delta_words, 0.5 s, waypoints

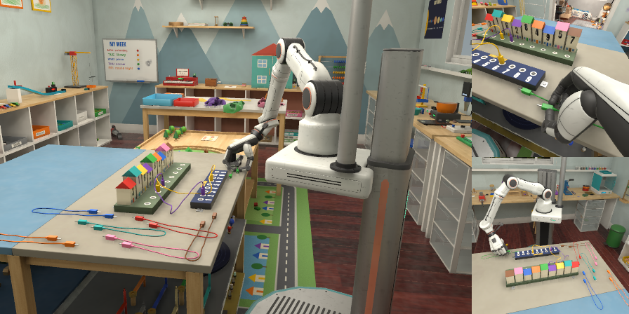R 16 579 1737, -4 88 -47, -100 -1 7, 0, tips 24 51 154, 26 81 157, 9 62 105, -14 57 94, -30 55 84. Base. Camera 1338, 0 28 96, 100 -2 0

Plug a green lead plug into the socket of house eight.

R up 14 tipaway 1t501506498i501493498m500499491r500500492l501502493 B500500500
